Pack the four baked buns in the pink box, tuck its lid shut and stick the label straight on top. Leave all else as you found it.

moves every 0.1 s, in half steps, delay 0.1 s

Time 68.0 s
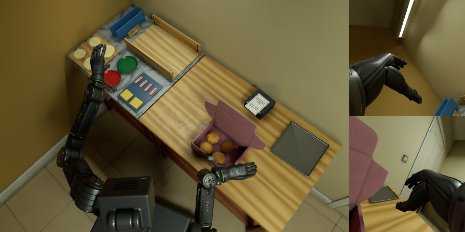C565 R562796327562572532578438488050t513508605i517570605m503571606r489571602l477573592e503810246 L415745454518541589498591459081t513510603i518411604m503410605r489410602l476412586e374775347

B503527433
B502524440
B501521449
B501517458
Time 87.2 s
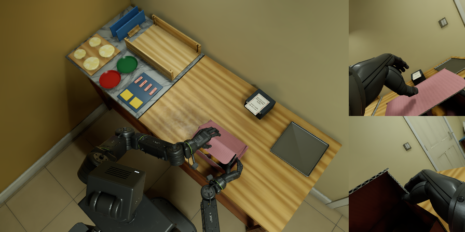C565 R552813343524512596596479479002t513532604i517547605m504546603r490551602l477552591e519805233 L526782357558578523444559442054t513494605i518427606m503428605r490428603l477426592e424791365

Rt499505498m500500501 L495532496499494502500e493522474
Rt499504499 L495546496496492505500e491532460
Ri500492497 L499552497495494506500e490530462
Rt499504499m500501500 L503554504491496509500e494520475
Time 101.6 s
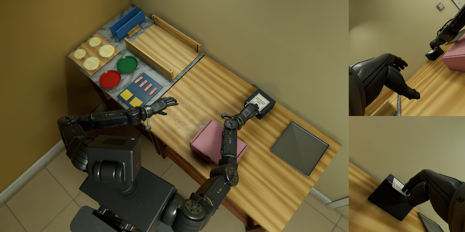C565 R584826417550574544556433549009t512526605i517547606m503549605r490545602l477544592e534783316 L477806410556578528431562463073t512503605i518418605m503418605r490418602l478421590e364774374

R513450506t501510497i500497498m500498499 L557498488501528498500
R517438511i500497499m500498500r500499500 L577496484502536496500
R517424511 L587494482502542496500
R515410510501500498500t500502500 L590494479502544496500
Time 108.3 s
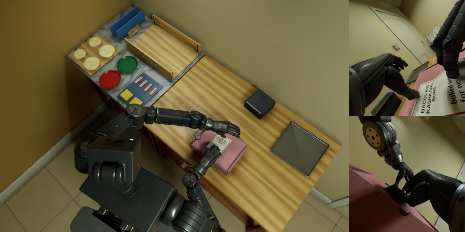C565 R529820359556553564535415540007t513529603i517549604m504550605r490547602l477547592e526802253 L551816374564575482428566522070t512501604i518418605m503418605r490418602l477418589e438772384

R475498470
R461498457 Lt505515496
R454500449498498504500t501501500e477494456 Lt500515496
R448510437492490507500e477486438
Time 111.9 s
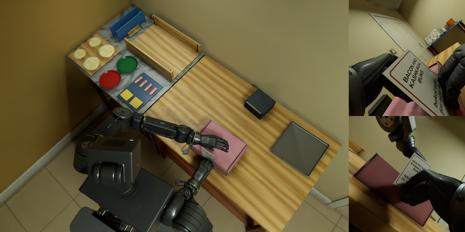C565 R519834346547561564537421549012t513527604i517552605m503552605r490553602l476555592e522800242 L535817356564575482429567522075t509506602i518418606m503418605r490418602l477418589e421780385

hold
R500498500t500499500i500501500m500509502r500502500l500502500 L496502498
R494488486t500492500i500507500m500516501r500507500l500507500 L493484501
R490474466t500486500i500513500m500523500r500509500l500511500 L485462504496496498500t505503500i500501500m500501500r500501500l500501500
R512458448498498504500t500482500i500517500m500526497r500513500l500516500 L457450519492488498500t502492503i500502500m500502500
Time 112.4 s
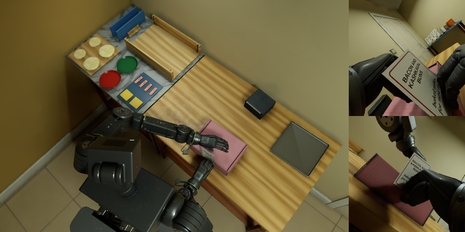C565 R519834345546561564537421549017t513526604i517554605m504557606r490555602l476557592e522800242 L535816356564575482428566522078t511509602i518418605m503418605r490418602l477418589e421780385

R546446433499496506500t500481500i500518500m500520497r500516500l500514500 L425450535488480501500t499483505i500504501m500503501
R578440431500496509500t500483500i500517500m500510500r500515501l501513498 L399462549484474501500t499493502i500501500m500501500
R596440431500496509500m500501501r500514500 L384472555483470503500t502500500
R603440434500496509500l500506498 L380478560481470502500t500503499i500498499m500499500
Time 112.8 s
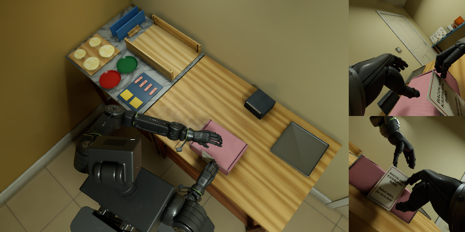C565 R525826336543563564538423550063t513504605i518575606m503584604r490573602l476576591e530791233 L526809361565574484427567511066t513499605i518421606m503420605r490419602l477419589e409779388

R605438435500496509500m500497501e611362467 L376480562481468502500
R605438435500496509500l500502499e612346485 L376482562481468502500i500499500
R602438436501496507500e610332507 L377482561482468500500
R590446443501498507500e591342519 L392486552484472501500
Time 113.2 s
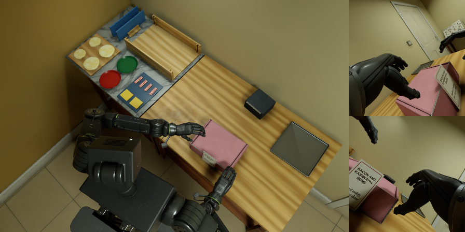C565 R542817325538566565541425552070t513498604i518581606m503581605r490581602l477580590e548770226 L506805371567573488426566491070t513502604i518419605m503419605r490419602l477419589e386779384

R573456455500498504500 L413488542488478501500
R547472472 L443492526493486501500
R525484485 L471496515
R510494494
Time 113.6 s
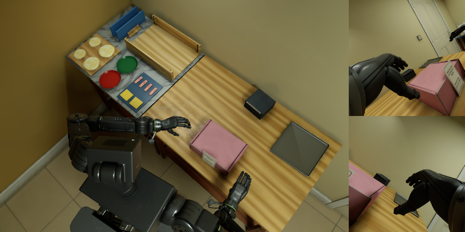C565 R554809318534567566543427553070t513498604i518581606m503580606r490581602l477579590e561747230 L491803379568573492428565476070t513502604i518419605m503419605r490419602l477419589e371777378

hold
hold
hold
hold
hold
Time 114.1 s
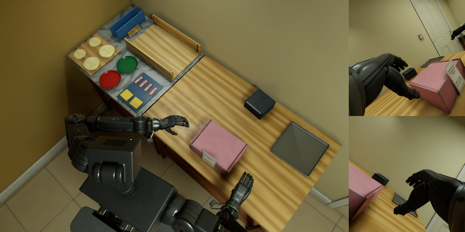C565 R556808317534567566543427553070t513498604i518581606m503580606r490581602l477579590e562745231 L490803379568573492428565475070t513502604i518419605m503419605r490419602l477419589e369776377

L496500498
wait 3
L506502492495496506500t500493500i500504500m500505500r500506500l500513503
L519504483488490510500t500488500i500510500m500511500r500512500
L536506471482484518500t500487500i500511500m500512500r500513500l500511502
L545508462478480523500t500487500i500511500m500512500r500513500l500506500e562522519
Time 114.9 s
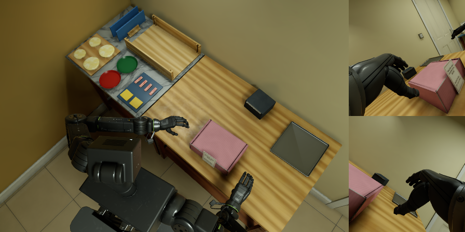C565 R556808317534567566543427553070t513498604i518581606m503580606r490581602l477579590e562745231 L491804378566574492427562472060t513496604i518424606m504424605r490425602l477429591e371777377

L552510456475478528500t500495500i500511500m500505500r500505500l500505500e575526519
L553512455474478530500t500497500i500505500m500505500r500505500e584532514
L553512455474478532500t500497500i500504500m500504500
R498498499502500501500 L553512455474478530500t500499500m500501500
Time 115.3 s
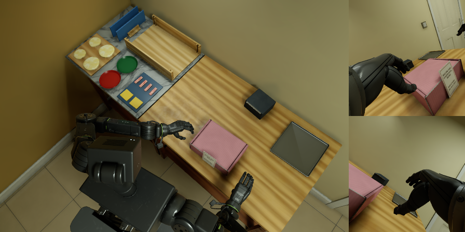C565 R556808317534567566543427553070t513498604i518581606m503580606r490581602l477579590e562745231 L500806371555582488423544453037t513486604i518437606m504435605r490436602l477436592e385783380

L553512455474478530500t500494499i500505499m500502499
L553512455473476529500t499500500i500501500m500501500
R496498498500500500500 L553512455472476531500t500496500i500503500m500502500
L553512455472476531500t500501500i500498500m500501500
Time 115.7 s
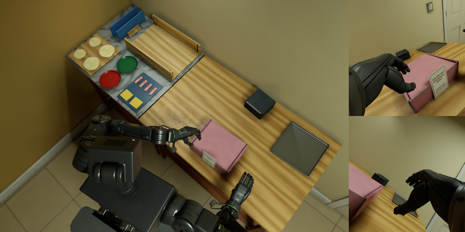C565 R556808317534567566543426552070t513498604i518581606m503580606r490581602l477579590e562745231 L508808365544588482424526440031t513482604i518440605m504438605r490438602l477436592e398788379

L553512455474478530500i500499500e610514480
R498500499 L550512456475478528500t500501500e604508477
L543510461479482525500e589498481
L535506470484484519500e571492488
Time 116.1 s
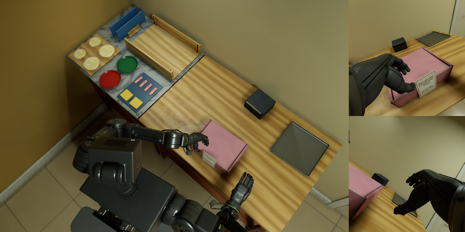C565 R556808317534567566543427552070t513498604i518581606m503580606r490581602l477579590e562745231 L517811357531591471432500427031t513483604i518439605m504439605r490438602l477436592e419791375

L520502481489490513500
hold
L499500497
hold
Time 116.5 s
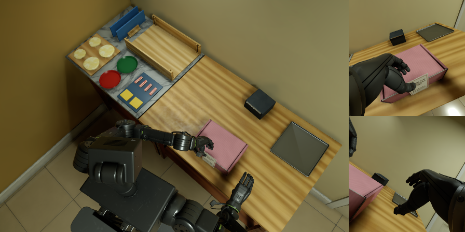C565 R556808317534567566543427552070t513498604i518581606m503580606r490581602l477579590e561745231 L521812354526591467436491424031t513483604i518439605m504439605r490438602l477436592e424790374

hold
hold
L503516493501500498500t500499500i500501500r500502500l500502500e502496505
L506534487499500497500t500494500i500504500m500501500r500506500l500506500e504494506
L510542485t500496500i500505500m500504500r500504500l500505500e504498502
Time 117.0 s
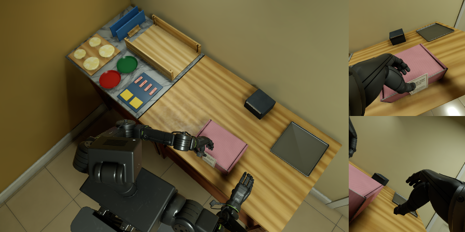C565 R556808317534567566543427552070t513498604i518581606m503580606r490581602l477579590e561745231 L521812353526591467436491424031t513483604i518439605m504439605r490438602l477436592e425790374

L509540486499500497500t500496500i500505500r500504500l500505500
L505528489t500497500i500505500m500504500r500504500l500505500
Li500505500m500504500r500504500l500505500
L500508496t500497500i500505500m500504500r500504500l500505500
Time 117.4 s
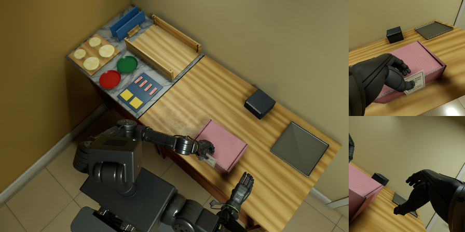C565 R556808317534567566543427552070t513498604i518581606m503580606r490581602l477579590e562745231 L523819351527590467436491424021t513478604i518445605m504443605r490444602l477443592e425790374

Lt500497500i500506500m500504500r500504500l500505500
Lt500497500i500506500m500504500r500504500l500505500
Lt500496500i500506500m500504500r500504500l500505500
Lt500496500i500506500m500505500r500504500l500505500
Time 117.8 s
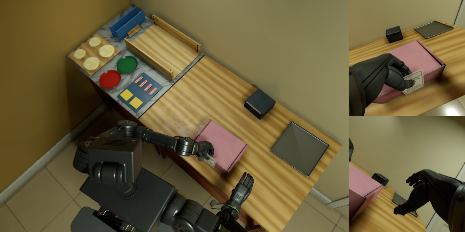C565 R556808317534567566543427552070t513498604i518581606m503580606r490581602l477579590e562745231 L523820351527590467436491424012t513474604i518451606m504448605r490449602l477449592e425790373

Lt500496500i500505499m500505500r500504500l500505500
Lt500496500i500504499m500505500r500504500
Lt500496500m500505500r500504500
Lt499496500m500505500r500504500
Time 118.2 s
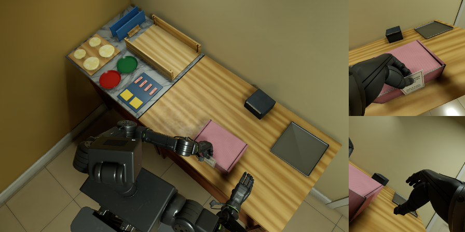C565 R556808317534567566543427552070t513498604i518581606m503580606r490581602l477579590e562745231 L523820351527590467436491424001t513469604i518458605m504454605r490454602l477455592e425790373

L497486501t500499500m499500500r500505500l500503500e504490511
L497464501t500495498i499503499m500500499r500505500l500504500e511472528
L501436507497500501500t501492497i499505498e522448546
L505414513491500505500e531424560
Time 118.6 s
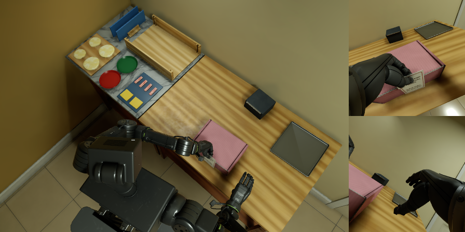C565 R556808317534567566543427552070t513498604i518581606m503580606r490581602l477579590e562745231 L523818351527590467436491424000t513468605i518457605m503456605r490459602l477458592e426789375

L511408523481500511500t501492497i500506498m500502499l500501500e537406565
L520416532470500516500m500503499r500501500e538396563
L526434542464498520500e537402551
L532456549460498523500e536414535
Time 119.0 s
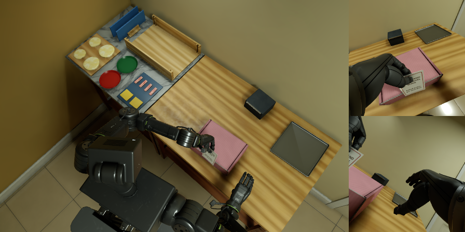C565 R556808317534567566543427552070t513498604i518581606m503580606r490581602l477579590e561745231 L525805354523588459437482425000t513467604i518458605m503456605r490461602l477460592e431776385

L533474547462498519500e533430523
L528486543467498517500e529444514
L519494529477498511500e521462508
L509496518486498506500e513476504
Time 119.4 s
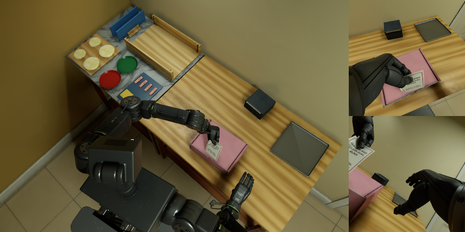C565 R556808317534567566543427552070t513498604i518581606m503580606r490581602l477579590e562745231 L531799361513579440442457431000t513467604i518458605m503456605r490462602l477460592e437762390

hold
hold
hold
hold
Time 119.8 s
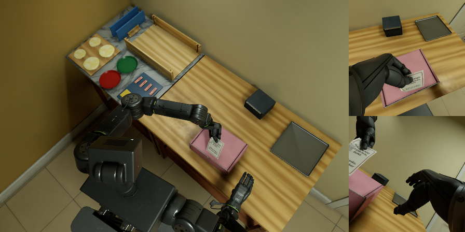C565 R556808317534567566543427552070t513498604i518581606m503580606r490581602l477579590e562745231 L532799363512576437443453433000t513467604i518458605m503456605r490462602l477460592e438760390

R474500516498500504500t500503500i500499500m500498500r500497500l500497501 L500510500505494504500
R451504536497500505500t500509500i500493500m500492500r500492500l500491502 L503520504509490509500e520486496
R422510560495502511500t500512500i500489500m500489500r500488500l500487501 L511528510512488512500e530478492
R403512575494502513500t500512500i500490500m500488500r500488500l499490500 L515532519513488511500e534480490
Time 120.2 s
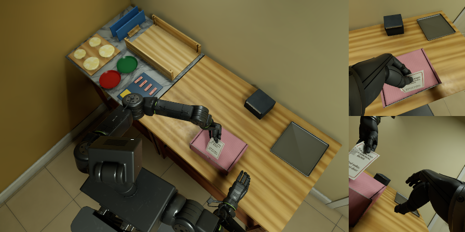C565 R552809320533568565545428553060t513503605i517576606m504576606r490576602l478572593e560749230 L532801363512578439447453430000t513467604i518458605m503456605r490462602l477460592e439760390

R387512585493502514500t500511500i500490500m500488500r500488500 L523536527e531490486
R383512590493500514500t500511500i500489500m500487500r500488500l499493499 L525538532505494504500
R395508583496500513500t500510500i500488500m500487500r500488500l500491500 L525540532
R414506567497498512500t500510500i500488500m500494500r500495500l500495500 L523542531
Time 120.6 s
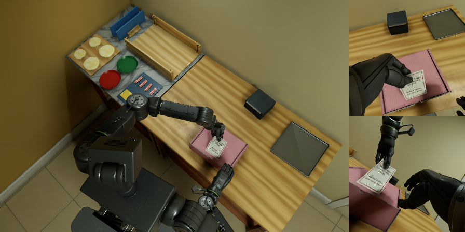C565 R533812335529574561552435555028t513519605i517561606m504558606r490559602l477559592e543779230 L537808368511581443452454425000t513467604i518458605m503456605r490462602l477460592e445758388

R443504544t500503500i500493500m500495500r500495500l500496500 L519542525
Rt500504500i500495500r500497500 L515540520
Rt500502499i500497499m500497499 L513534515
Rt500508498i500495499m500497499 L509528513
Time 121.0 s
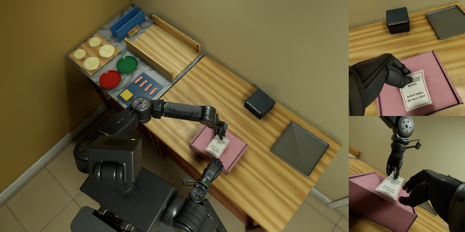C565 R526813340526575560554437556017t513524605i517553606m504553606r490554602l476556592e538787234 L540814372511581443452454425000t513467604i518458605m503456605r490462602l477460592e447760385

Rt500502500i500500499m500499500 L505520507
Ri500501500
Rm500501500 L497502501t501493498i499506497
hold
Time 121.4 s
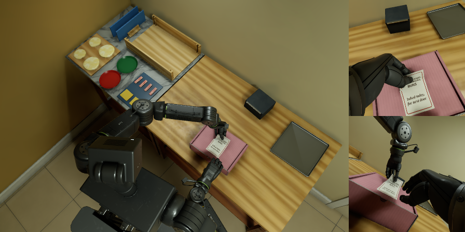C565 R526813340526575561554437556013t513526604i517552605m504552605r490553602l476555592e537787234 L541818373511581443452454425000t513467604i518458605m503457605r490462602l477460592e449762383

hold
hold
hold
hold
